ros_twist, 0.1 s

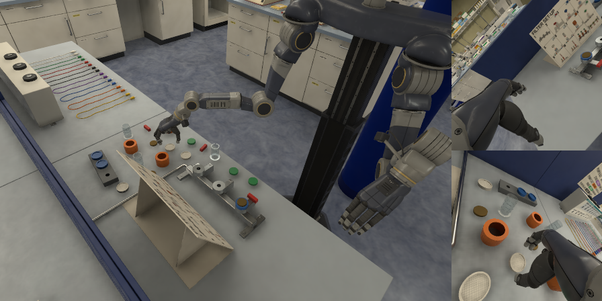R 491 -513 46, -1 0 -100, 77 -64 0, 62, tips 15 8 124, 23 86 125, 6 86 125, -10 40 66, -21 39 60. L 443 299 293, 0 0 -100, -96 28 0, 96, tips 15 12 123, 21 -106 124, 4 -106 125, -13 -107 122, -28 -104 102. Base. Camera 1007 328 895, -54 -50 -68, -71 70 4

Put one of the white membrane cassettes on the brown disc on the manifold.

right_twist: {linear: {x: -0.001, y: -0.002, z: -0.089}, angular: {x: 0.00, y: 0.00, z: 0.00}}
right_gripper: {position: 0.063}
right_thumb: {thumb_x: 0.000, thumb_y: 0.000, thumb_z: 0.000}
right_index: {index_x: 0.000, index_y: 0.000, index_z: 0.000}
right_middle: {middle_x: 0.000, middle_y: 0.000, middle_z: 0.000}
right_ring: {ring_x: 0.000, ring_y: 0.000, ring_z: 0.000}
right_little: {little_x: 0.000, little_y: 0.000, little_z: 0.000}
left_twist: {linear: {x: 0.000, y: 0.000, z: 0.000}, angular: {x: 0.00, y: 0.00, z: 0.00}}
left_gripper: {position: 0.096}
left_thumb: {thumb_x: 0.000, thumb_y: 0.000, thumb_z: 0.000}
left_index: {index_x: 0.000, index_y: 0.000, index_z: 0.000}
left_middle: {middle_x: 0.000, middle_y: 0.000, middle_z: 0.000}
left_ring: {ring_x: 0.000, ring_y: 0.000, ring_z: 0.000}
left_little: {little_x: 0.000, little_y: 0.000, little_z: 0.000}
cmd_vel: {linear: {x: 0.000, y: 0.000}, angular: {z: 0.00}}
